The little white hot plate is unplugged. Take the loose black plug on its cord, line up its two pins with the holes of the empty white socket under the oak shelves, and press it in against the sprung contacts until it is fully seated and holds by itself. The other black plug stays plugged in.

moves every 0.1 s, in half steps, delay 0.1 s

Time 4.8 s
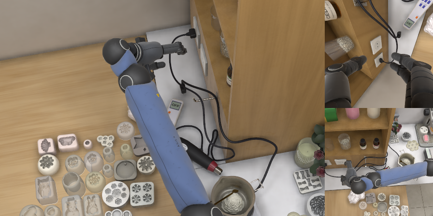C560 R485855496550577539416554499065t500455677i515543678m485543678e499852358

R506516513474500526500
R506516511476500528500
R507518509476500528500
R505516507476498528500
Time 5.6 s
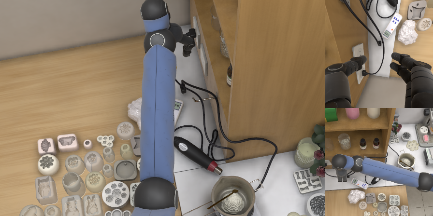C560 R486863500509599506402510484065t500455677i515543678m485543678e473838372

R500506498487498518500
R500502498493498509500
hold
hold
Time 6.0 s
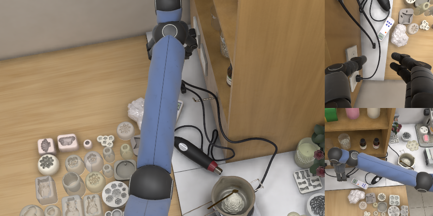C560 R486864501500600500402500482065t500455677i515543678m485543678e472832375

R499496496
hold
R499494496
R499492494
hold
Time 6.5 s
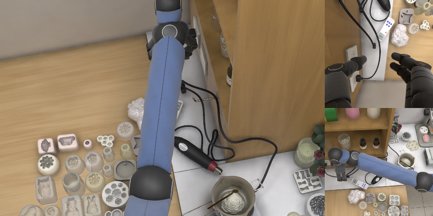C560 R486864500500600500402500482065t500455677i515543678m485543678e472833375

hold
hold
R497500496e507494505
R497514496e507508505
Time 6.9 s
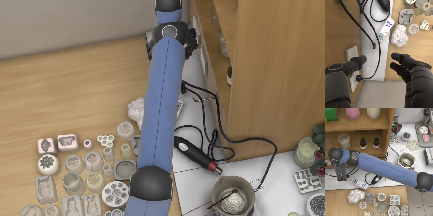C560 R486864500500600500402500482065t500455677i515543678m485543678e472833375

R499530496e505522505
R500542498e503530506
R498546498e503534504
R497542496e505534503
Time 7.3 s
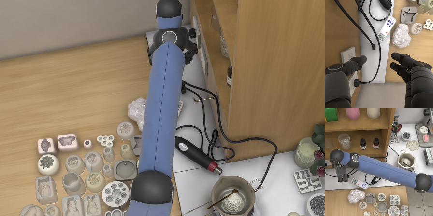C560 R486872500500600500402500482065t500455677i515543678m485543678e472839374

R499536496e505530503
R499532496e503526506
R497532496e503526506
R498524498e503522508
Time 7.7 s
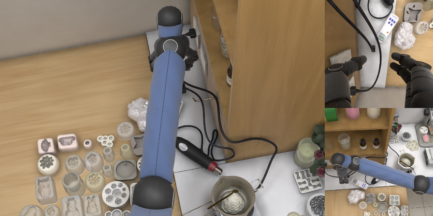C560 R486882500500600500402500482065t500455677i515543678m485543678e472851374

R500508498e505510507
hold
R497494496
hold
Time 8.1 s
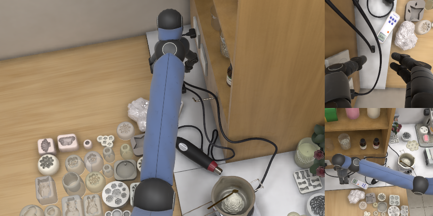C560 R486883500500600500402500482065t500455677i515543678m485543678e472853375

hold
R504510497
R508522499500498500500t500507499i500495499m500495499
R512534498500494500500t500503500i500497500m500497500
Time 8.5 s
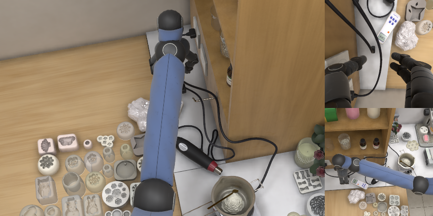C560 R487885500500600500402500482065t500456677i515543678m485543678e473854374

R514540498500494500500t500509498i500493499m500493499
R514546498500494500500t500503500i500498500m500498500
R512544498t500504500i500496500m500496500
R512540498500498500500t500503501i500496501m500496501
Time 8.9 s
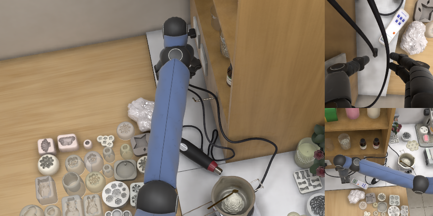C560 R491896500500600500403500478052t500463676i515537677m485537677e475856373

R510534498t500504501
R506524499i500496500m500496500
R504514497t500512497i500490498m500490498
R502504498t500501500i500498500m500498500
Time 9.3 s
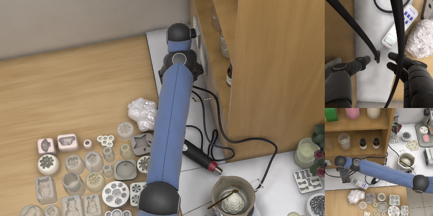C560 R492903501500600499403500477044t500467677i515533678m485533678e476856373

hold
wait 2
Rt500499500
hold
hold
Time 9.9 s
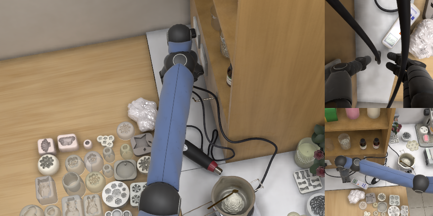C560 R493903501500600499403500478042t500467677i515531678m485531678e476857373

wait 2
R498502498t500505500i500495500m500495500
R498508498
R498516498t500505500i500495500m500495500
R500520498t500507498i500495499m500495499
R500520498t500501500i500499500m500499500
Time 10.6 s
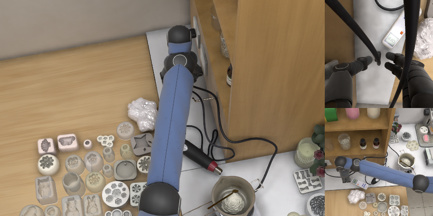C560 R492906501500600499403500477032t500472677i515527678m485527678e476857372

R500516498
R498512498
R498506498
R500502498
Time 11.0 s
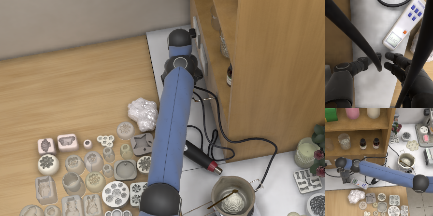C560 R493910501500600499403500477029t500474676i515525678m485525678e477857372

R499498496
hold
Rt500504500i500496500m500496500
Rt500505500i500495500m500495500
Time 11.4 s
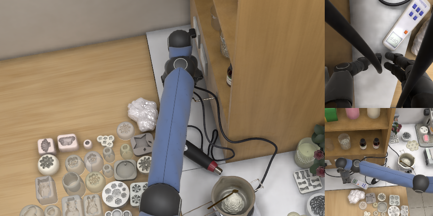C560 R493911501500600499403500477030t500473676i515525678m485525678e477858372

R498494498500498500500t500505500
Rt500505500i500495500m500495500
Rt500505500i500495500m500495500
Rt500505500i500495500m500495500
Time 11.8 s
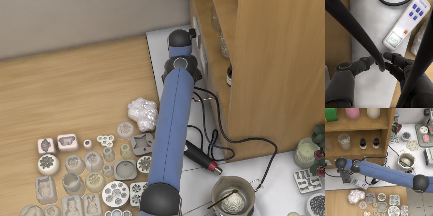C560 R493911501500600499403500477019t500479677i515520678m485520678e477857372

R499496496t500499500i500499500m500501500
Rt500512496i500491497m500491497
Rt500524490i500482493m500481493
Rt500532484i500476489m500475489
